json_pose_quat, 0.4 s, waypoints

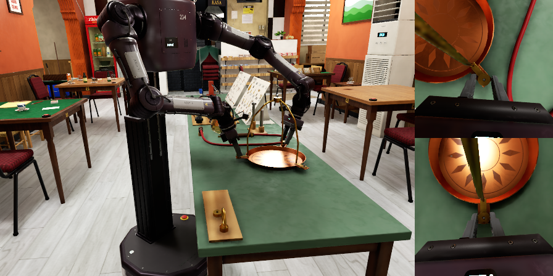R 323 159 42, 26 26 -93, 71 -71 0, 25. L 413 427 40, -20 -32 -93, -83 56 -1, 32. Base. Camera 979 -826 492, -62 73 -31, 77 64 -3
{"right": {"position": [0.323, 0.159, 0.042], "rotation": [0.072, -0.907, -0.377, -0.176], "gripper": 0.025}, "left": {"position": [0.413, 0.427, 0.040], "rotation": [0.168, 0.458, -0.868, 0.094], "gripper": 0.032}, "base": [0.000, 0.000, 0.000]}

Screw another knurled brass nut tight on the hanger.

{"right": {"position": [0.324, 0.158, 0.042], "rotation": [0.116, -0.786, -0.588, -0.152], "gripper": 0.040}, "left": {"position": [0.411, 0.427, 0.041], "rotation": [0.112, 0.796, -0.573, 0.159]}, "base": [0.000, 0.000, 0.001]}
